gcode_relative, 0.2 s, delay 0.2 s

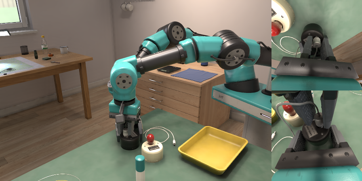R 815 26 27, 35 87 -36, 93 -37 0, 69. L 835 43 70, 0 -2 -100, 73 -68 1, 26. Camera 1104 666 474, -42 -83 -36, -89 46 -3

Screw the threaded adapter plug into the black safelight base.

T1 G91 G1 X0.0 Y0.0 Z0.0 A0.0 B0.0 C0.0 S56.0
T2 G91 G1 X0.0 Y0.0 Z-0.5 A0.3 B0.2 C22.6 S25.7
